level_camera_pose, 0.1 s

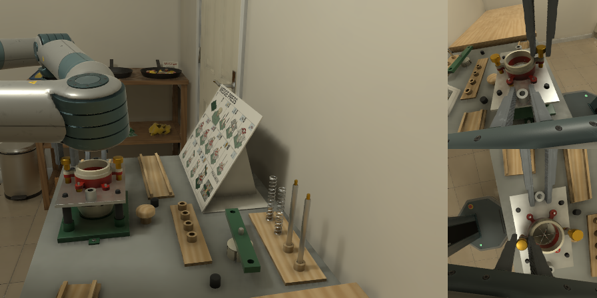R -363 367 875, -2 100 5, 100 2 -8, 25. L -327 410 974, 21 56 -80, -97 1 -25, 29. Base. Camera 1326, 1 35 94, 100 -4 0
R409592469498600505600502492025 L418602494521556420403501475029 B500500500

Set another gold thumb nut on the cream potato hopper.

R410592469499600504600501492017 L417602494520557420403500476029
